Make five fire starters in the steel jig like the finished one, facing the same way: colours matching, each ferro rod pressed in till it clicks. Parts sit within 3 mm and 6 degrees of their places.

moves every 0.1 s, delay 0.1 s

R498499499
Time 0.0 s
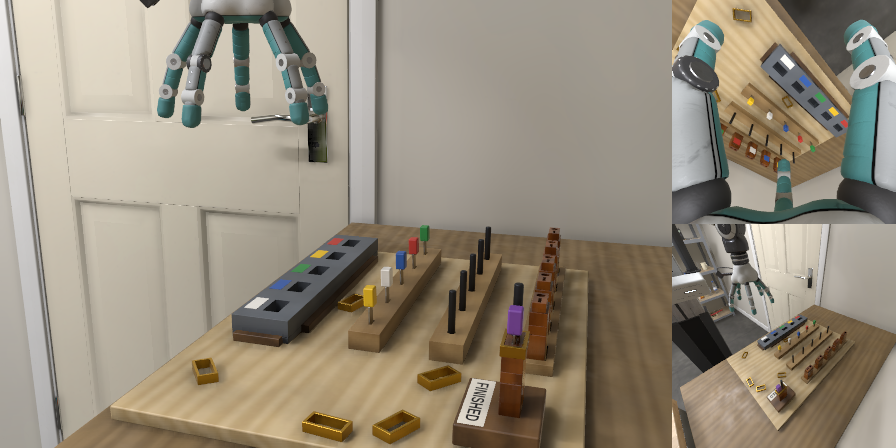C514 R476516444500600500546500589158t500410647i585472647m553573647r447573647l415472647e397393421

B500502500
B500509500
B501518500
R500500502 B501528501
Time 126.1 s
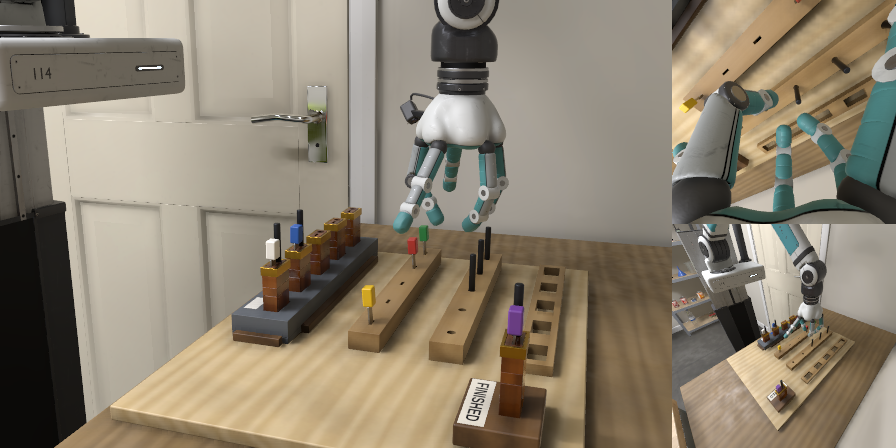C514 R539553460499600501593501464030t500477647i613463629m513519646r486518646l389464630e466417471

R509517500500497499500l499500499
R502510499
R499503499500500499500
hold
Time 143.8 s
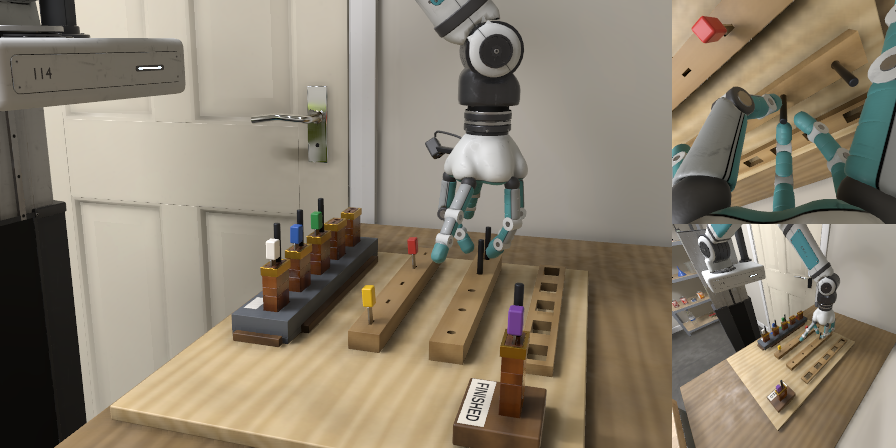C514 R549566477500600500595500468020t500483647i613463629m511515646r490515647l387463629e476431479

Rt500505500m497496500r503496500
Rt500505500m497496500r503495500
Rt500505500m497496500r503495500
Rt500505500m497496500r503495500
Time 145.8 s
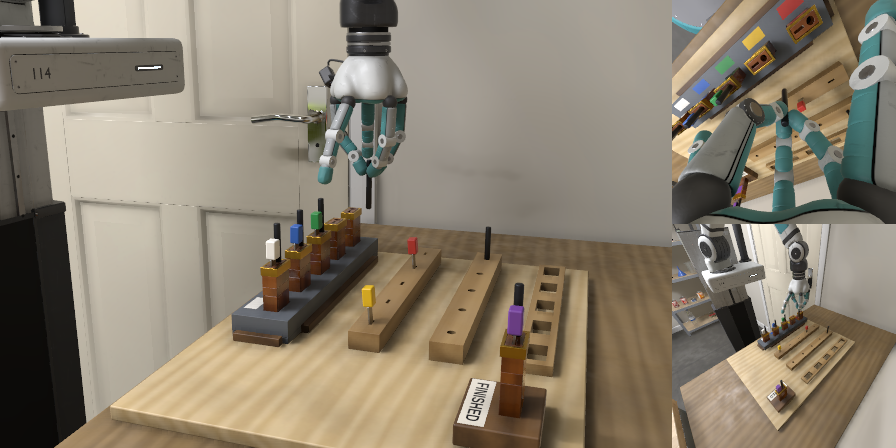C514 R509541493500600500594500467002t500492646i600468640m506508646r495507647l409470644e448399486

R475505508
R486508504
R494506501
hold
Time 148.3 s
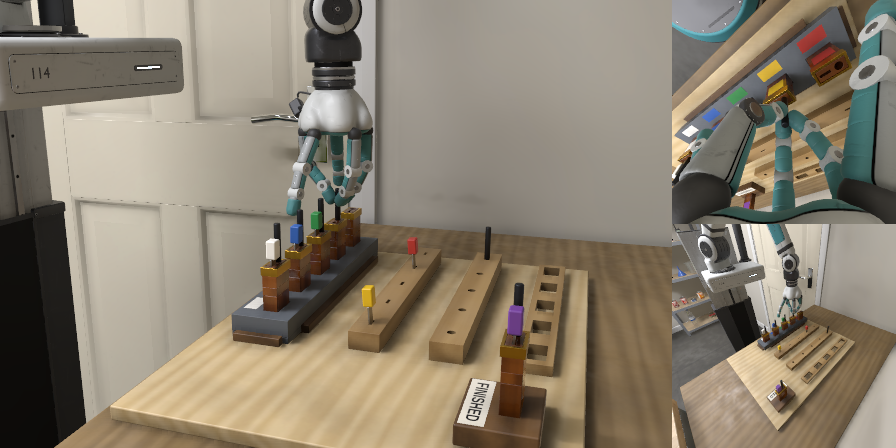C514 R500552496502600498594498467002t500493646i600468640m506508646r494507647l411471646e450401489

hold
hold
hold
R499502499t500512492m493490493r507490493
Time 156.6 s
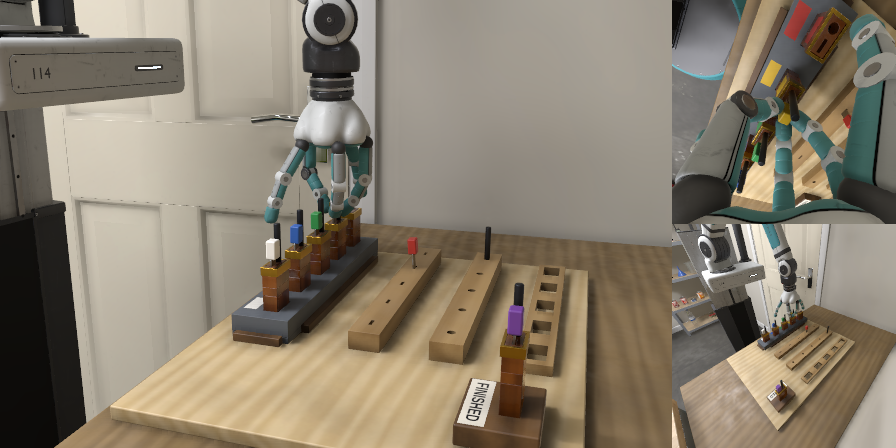C514 R499555492500600504572502430010t500486646i590471645m508511647r493510646l411471645e452402486

R498498499m501501500r499502500
R498489499t500495500i502500499m503504500r497505500l498499499
R500478499t500492500i511496494m505507499r494507500l488496493
R504469500500499500500i516495491l487496492
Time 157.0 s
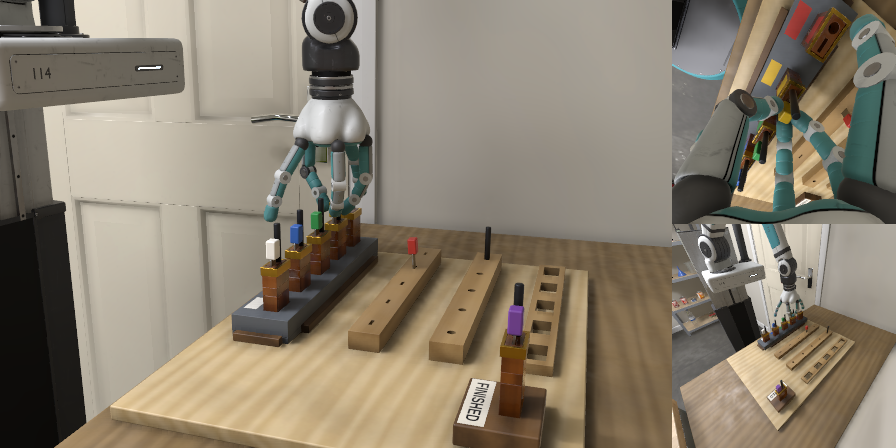C514 R499554492500600504572503431015t500484646i590471645m510512647r492512646l410471645e451401485

R511468500500498500500i515495490l487496492
R528481501499495500500i512496491m501502500l488496491
R544497501499492500500i508497493l490496492
R552506502499490500500i506498495l493498494
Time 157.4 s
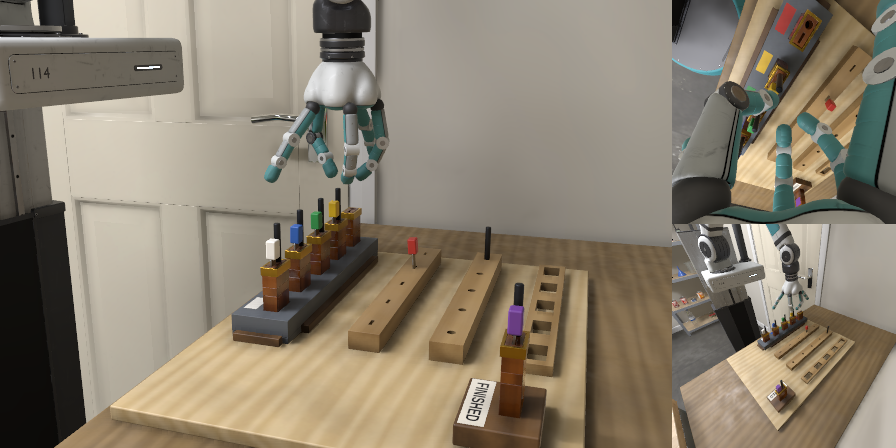C514 R505542492501600504574502433029t500478646i606465635m514518646r487518646l395466636e446397485

R553507501499488500500l496499496
R551507501499487500500
R550507501499487499500
R550509502499487499500
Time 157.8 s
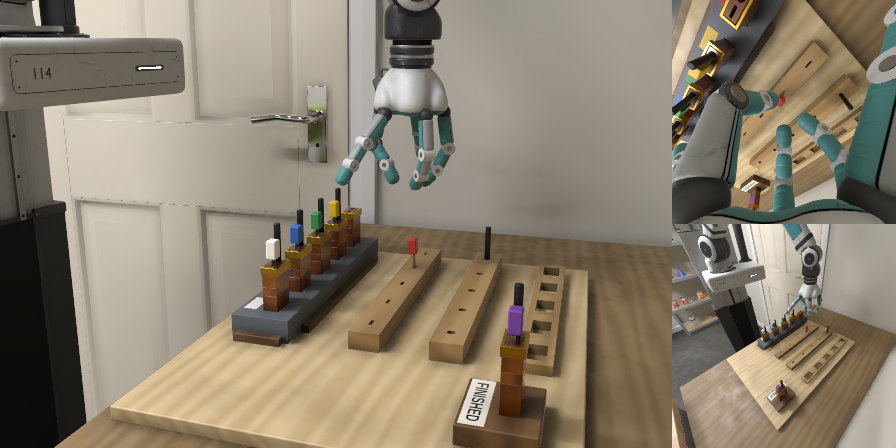C514 R528546493499600502585502447029t500478646i613463629m514518646r487518646l388464630e459408486

R548512502499488499500
R541517501499490499500
R532519501500492498500
R519519500500495499500
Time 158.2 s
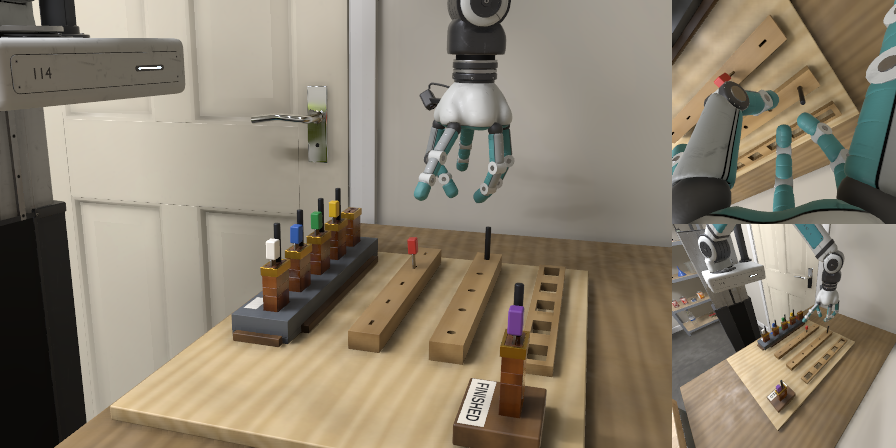C514 R549551493499600500593501463029t500478646i612463629m514518646r487518646l388464629e471423487

R508517500500498499500
R501510500500499499500
hold
hold
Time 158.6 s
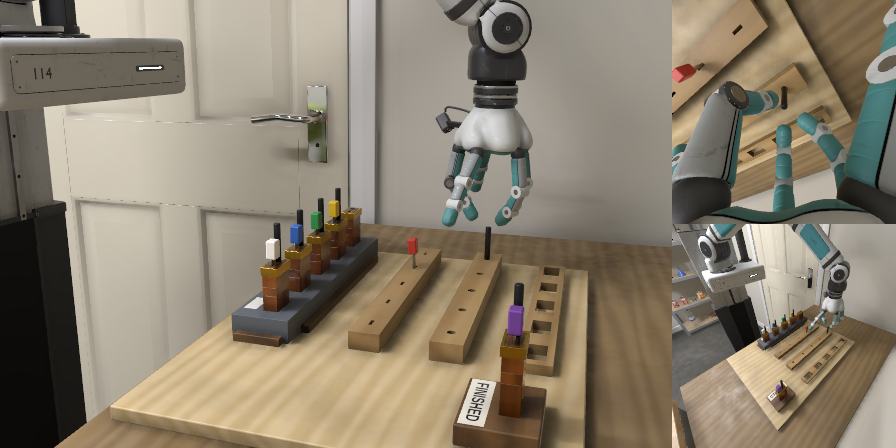C514 R554559494499600500594501467029t500478646i612463629m514518646r487518646l388464629e476431487

hold
R499499499
R499504499t500502500m498498500r502498500
R499513499t500504500m497497500r503496500
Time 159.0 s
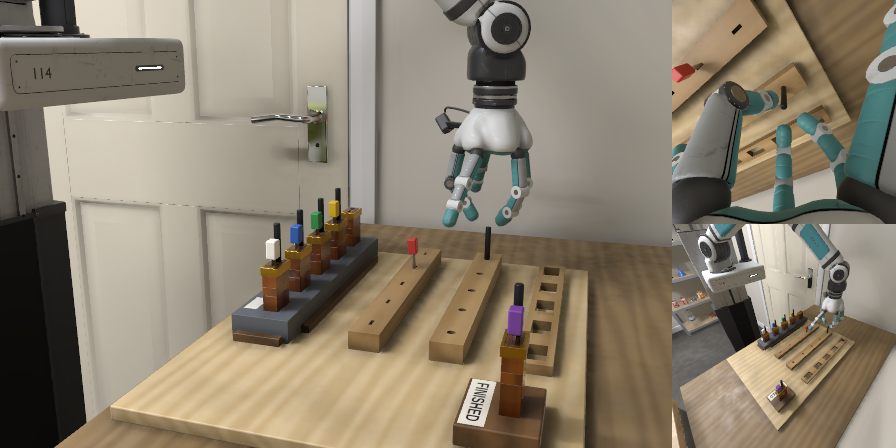C514 R554559494500600500595500467029t500478646i612463629m514518646r487518646l388464629e476431487

R499517499m497497500
R500514500t500504500m497496500r503496500
R499508500t500504500m498496500r503496500
Rt500504500m497496500r503496500
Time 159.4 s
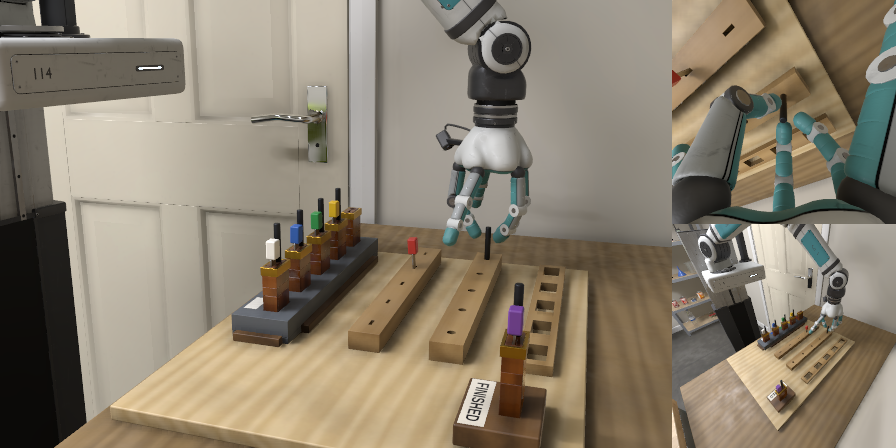C514 R555565494500600500595500467019t500482646i612463629m510515647r490514647l388464629e478435487

Rt500504500m497496500r503496500
Rt500504500m497496500r503496500
Rt500504501m497496500r503496500
Rt500504501m497496500r503495500
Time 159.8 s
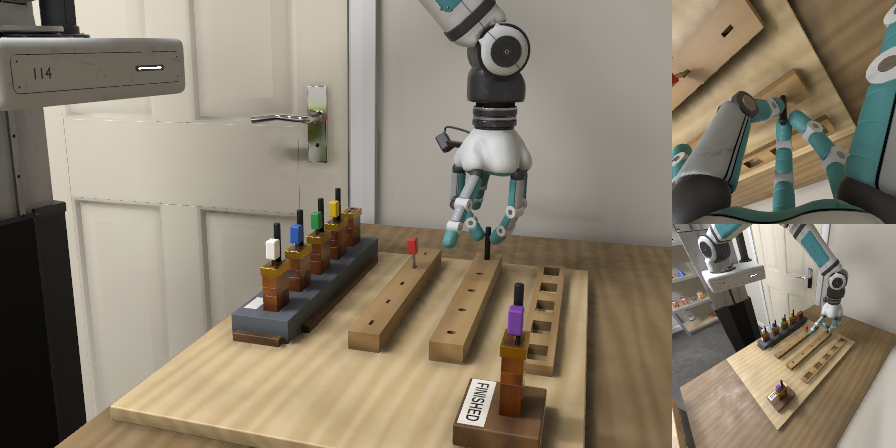C514 R555566494500600500595500467009t500487646i612463629m508510647r493510647l388464629e478436488

Rt500505500m496495500r504494501
Rt500501499m495494501r502497500
R499494499t500506496m496495497r504495495
R498485499t500516490i498501502m492489490r510488489l502501502
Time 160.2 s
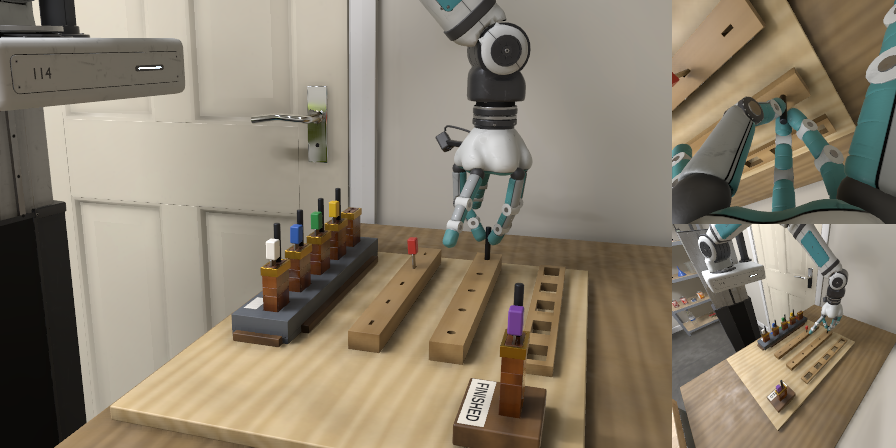C514 R555565494500600500595500467004t500488648i612463629m506507650r494507649l388464629e478435487

R497471500t500525483i494502505m488484483r514483484l505501504
R495460501t500520487i494502505m490487488r511486489l506502505
R487457505t500518488i494502505r510486489l506502505
R475461509i494502505m490486489r509485489l506502505
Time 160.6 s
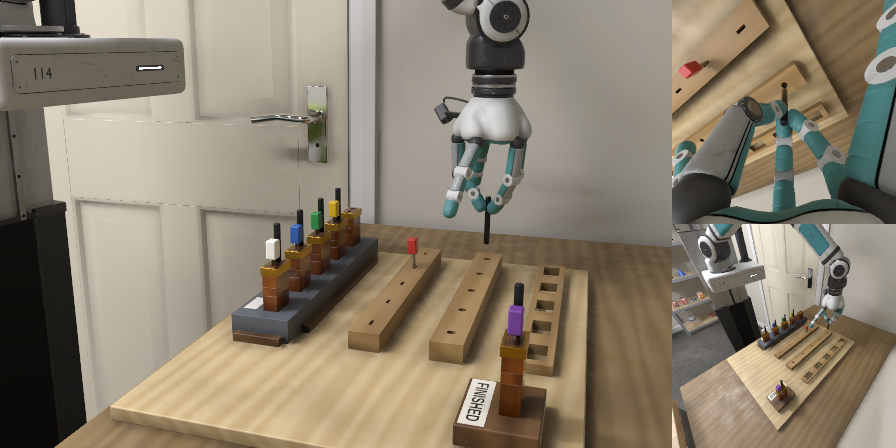C514 R553553494500600500595500467002t500491646i607465634m506507647r495507647l392465633e474428487

R464469514t500518488i494502505m490485488l506502504
R457480517t500520487i494502504m489484487r510484487l506502504
R453489518500501501500t500521485i495502504m488483486r511483486l506502504
R451494518t500523484m488482485r512482485l506502504
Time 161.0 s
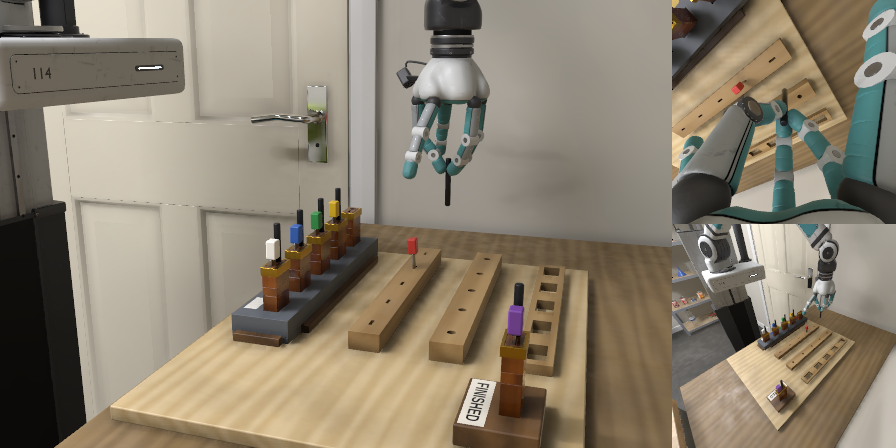C514 R538542500500600500594500467002t500491646i600467640m506507647r495507647l399467638e463413490

R451497519i496501502m487482485l506502504
R451499519i500500499r512481485l506502503
R455500517t500524483i501500499m487481484r513480484l506502503
R461501515i497501502m487481483l506502503
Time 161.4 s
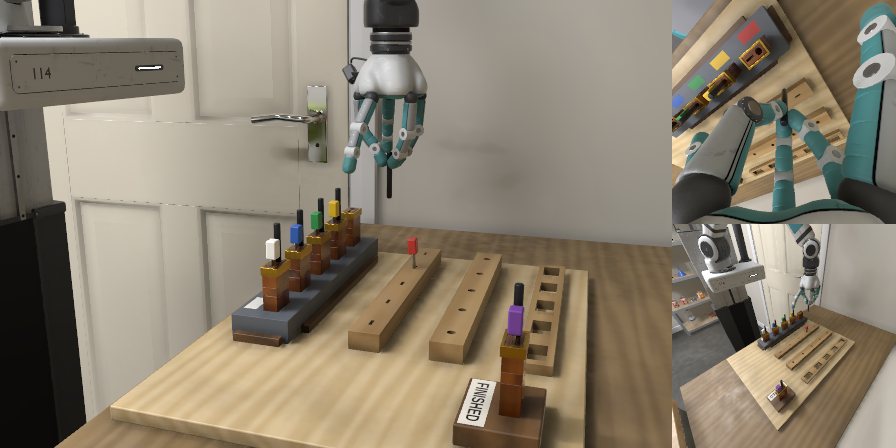C514 R520541508500600500594500467001t500491646i596469642m505507647r495507647l405469642e452403493

R470503511i494502503
R481507506i495501503
R491507502
Ri497501501
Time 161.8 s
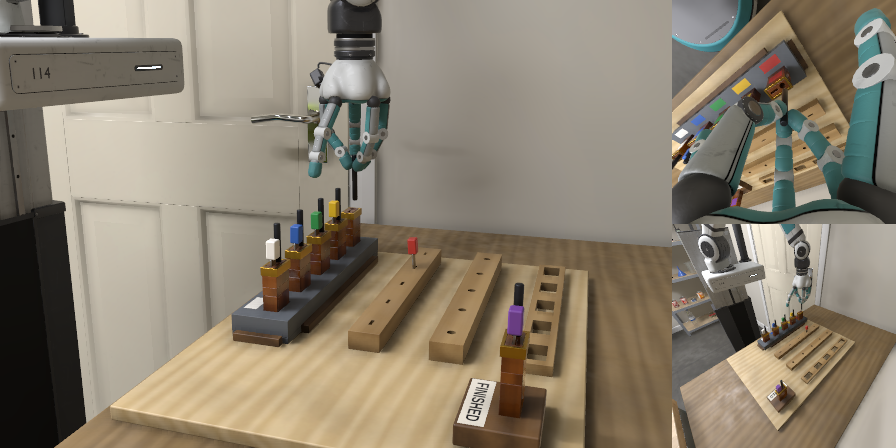C514 R507543513500600500594500467001t500491646i593470644m505507647r495507647l411471645e447399495

R499500500i499501500
hold
Ri498501501
R498500499
R498502499498500501500
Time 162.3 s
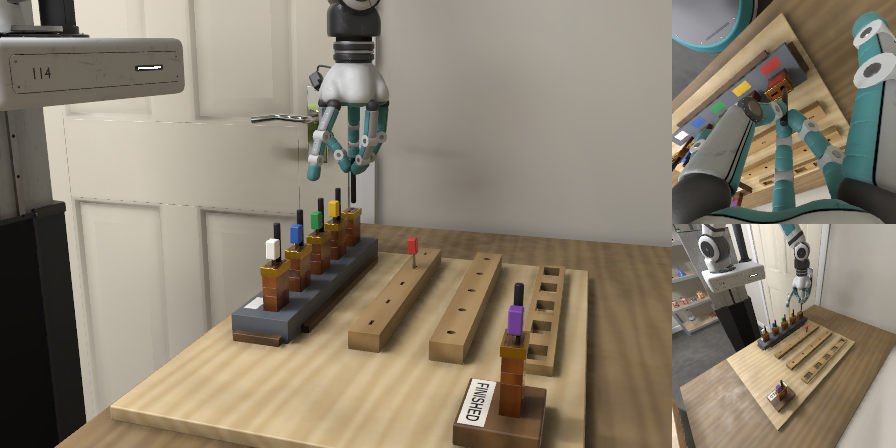C514 R506544513499600500594501467001t500491646i591471644m505507647r495507647l411471645e448400496

R499503499
R499502500
R499501499
R498502499
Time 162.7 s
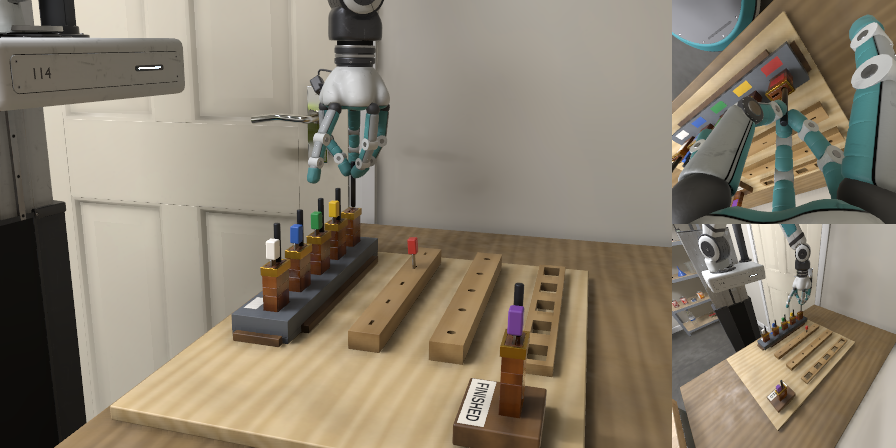C514 R506545513498600498594501466001t500491646i589471645m505507647r495507647l411471645e449401496

R499505500
R498510500499500500500
R499511500
R499510500
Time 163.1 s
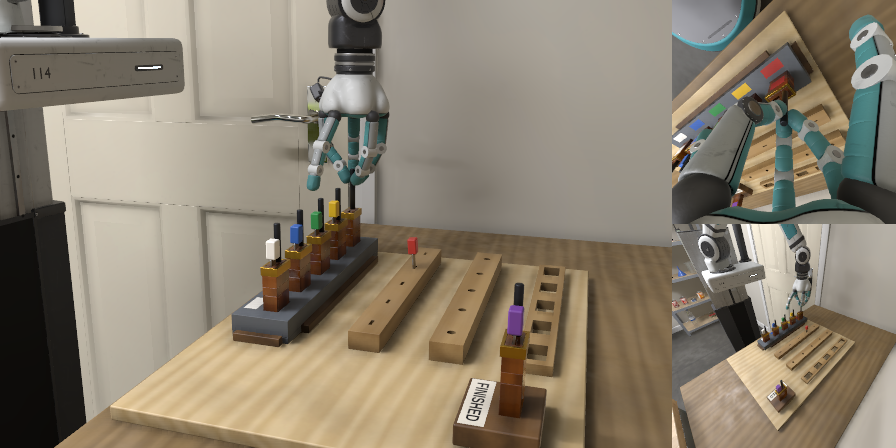C514 R506549513498600498594501467001t500491646i589471645m505507647r495507647l411471645e451402497

R498509499
R498508499
R499506499
R498506499
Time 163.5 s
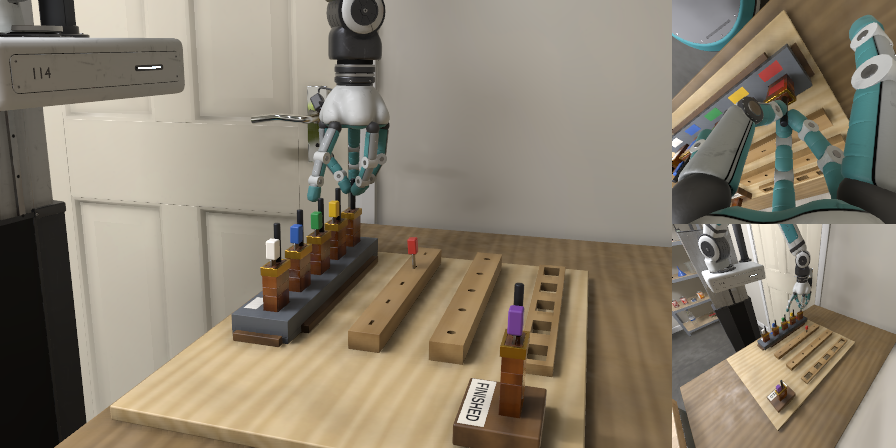C514 R506552513499600498594501466001t500491646i589471645m505507646r495506647l411471645e453405498

R498506499
hold
R498501500m488480484r512480484
R498495500
R499493499
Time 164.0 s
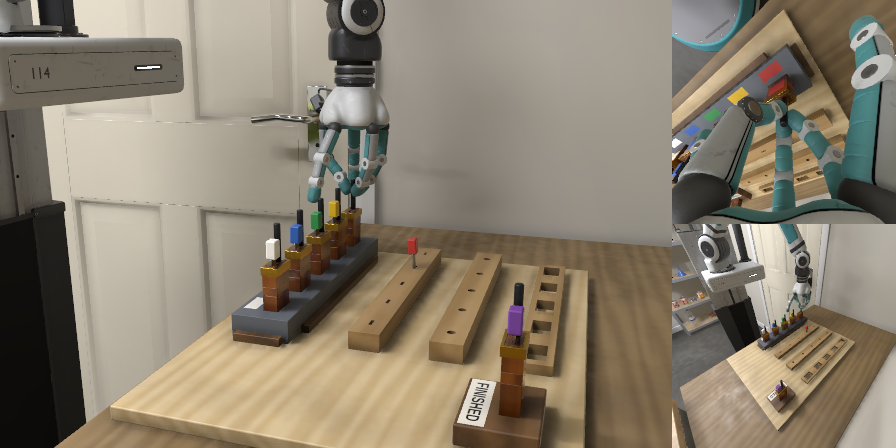C514 R506552513499600498594500466001t500491646i589471645m505507646r495506647l411471645e453405498

R499494499
hold
hold
hold
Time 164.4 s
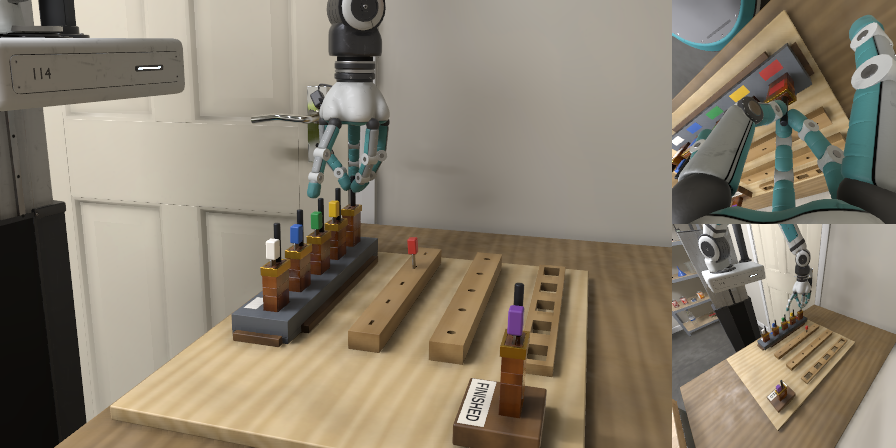C514 R506551513498600498594501466001t500491646i589471645m506507646r495506647l411471645e452404498

R499501500t500513493m493489493r506489493
R498504500t500499500m500499500r500499500
Rm500501500r500501500
R499500499m500500499r500501499
R499500499t500500499m500501499r500501499
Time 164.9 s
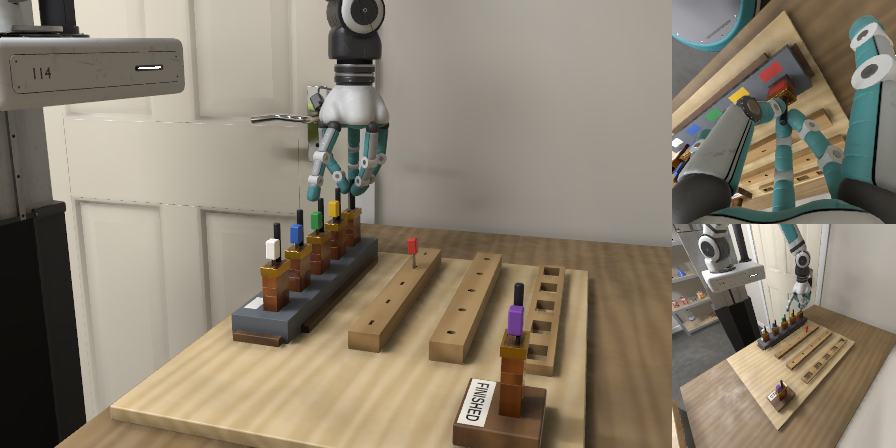C514 R506552513498600498594501466005t500489647i589471645m506508647r494507648l411471645e453404498

R499498499m501501499r499501499
R499488500t500496499i502499499m503504499r497504499l498499499
R500479497t500491500i512496493m505507500r494508500l488496494
R508477485501504499500t500489500i517494489m506509500r493509500l484495491
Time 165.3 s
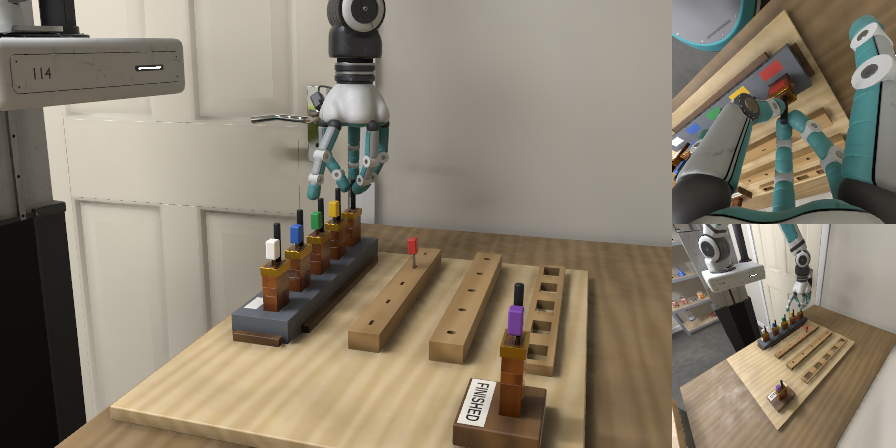C514 R507550513498600498594501466008t500488646i589471645m507510646r493509646l411471645e452404498

R518482471501508499500t500490501i517494488m506508501r493509501l485495490
R527489460501512500500i511496491l489496491
R530497456500514500500t500498500i507498494r498503500l491497492
R529509457500515499500i504499497
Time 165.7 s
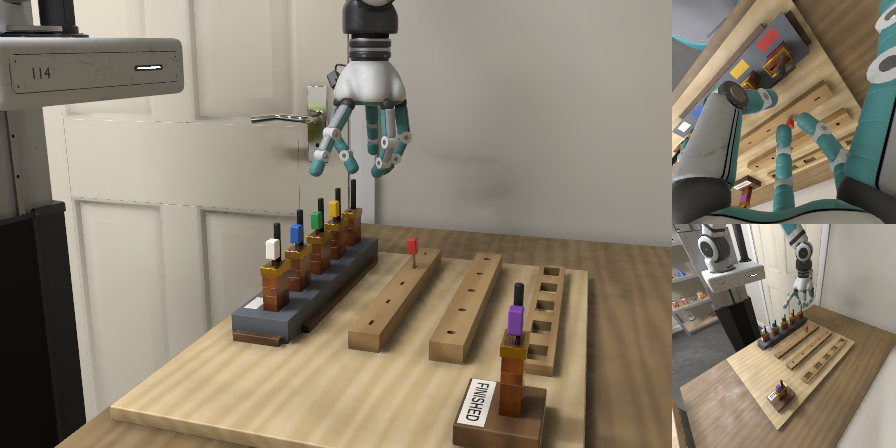C514 R512543504499600499591500459030t500476647i606466635m513518646r487518647l396466636e451401491

R526518461500515499500m500501500l496499497
R518527471500513499500i502499499
R510532482500510499500
R504529492500506499500i501500499
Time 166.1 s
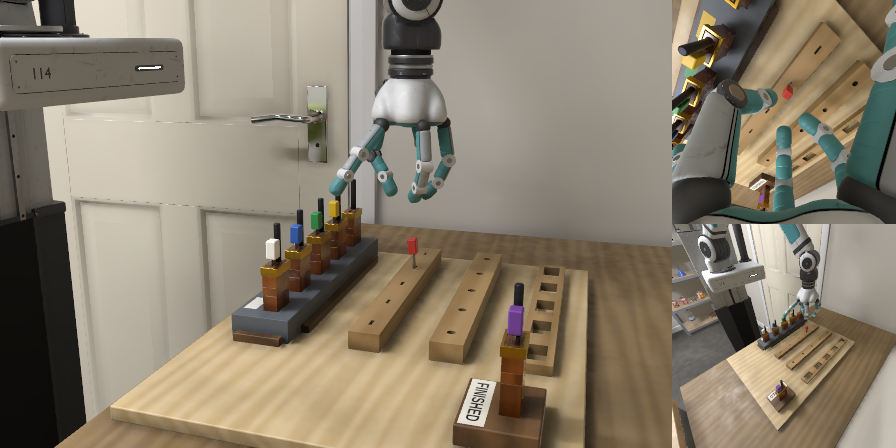C514 R525550486499600500579501439033t500476647i612464630m514520647r486520646l387463629e460409484

R501522497500504499500
R499511499
R498503500i503499497
hold
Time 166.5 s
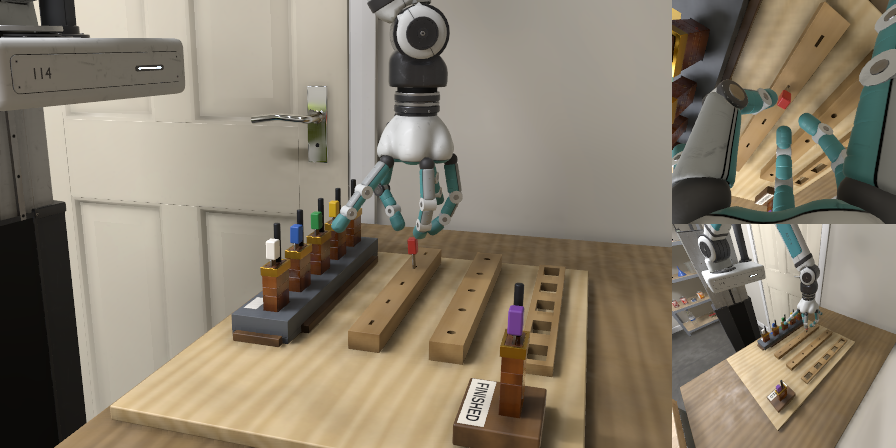C514 R527560484499600500575500433033t500476647i610464631m514520647r486520646l388464629e466416483

hold
R498507500t500502500i502499498m499498500r501499500
R498515500t500505500m497495500r503496500
R498515500
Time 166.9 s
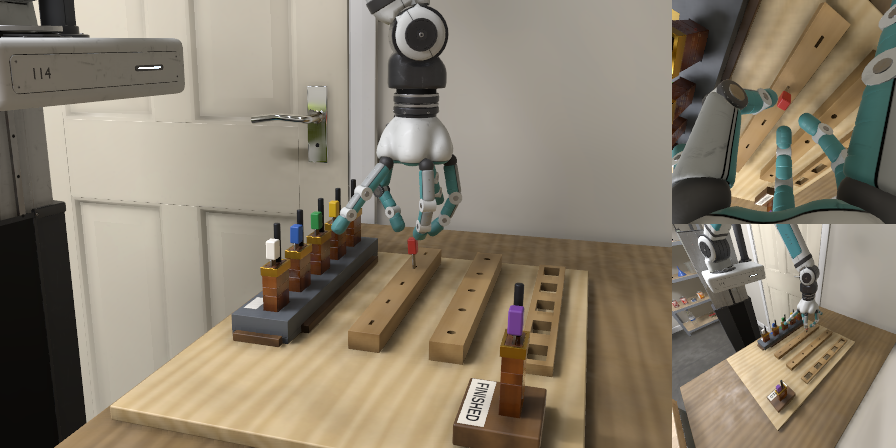C514 R526561484500600500575500433033t500476647i612464630m514520647r486520646l388464629e467416483

R499510500t500505500m497495500r503496500
R499504500t500505500m496495500r503496500
Rt500505500m496495500r503496500
Rt500505500m496495499r503496500
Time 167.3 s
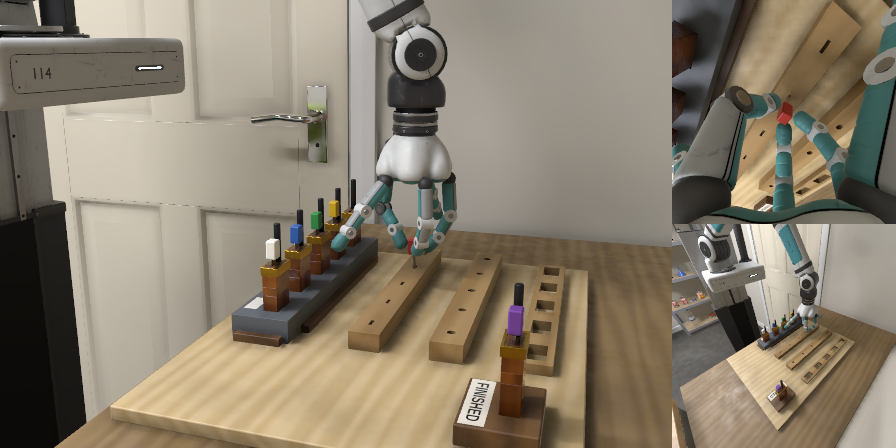C514 R526567484500600500575500433020t500482647i612464630m511514647r489515647l388464629e469419483

Rt500505500m496495499r503496500
Rt500505500m496495500r503496500
R499497500t500500499m500499500r503495500
R499489500t500503498m498497498r501498499
